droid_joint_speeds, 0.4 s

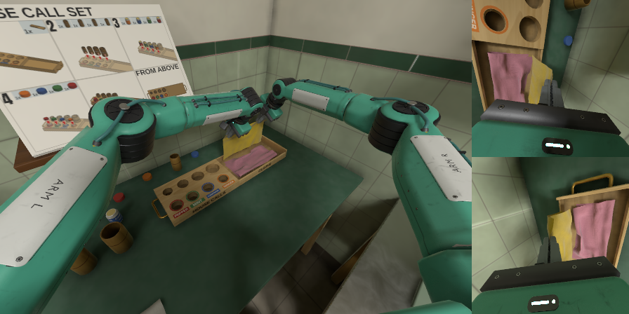R joints 96 28 -102 54 104 -53 -98, 873 -226 1002, 45 28 -85, -72 -44 -53, 2. L joints 100 -11 -112 47 82 -79 2, 781 -75 996, 44 28 -85, 73 44 52, 2. Torso joints 615. Base. Head -8 40. Camera 142 -14 1415, 76 -11 -65, -14 -99 0

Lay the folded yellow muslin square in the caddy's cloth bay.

[-0.06, -0.05, 0.02, -0.08, -0.01, 0.02, -0.03, 0.96, -0.06, -0.01, -0.01, -0.05, -0.03, 0.04, -0.02, 0.95, 0.000, 0.000, 0.000, 0.000, 0.00, 0.00]
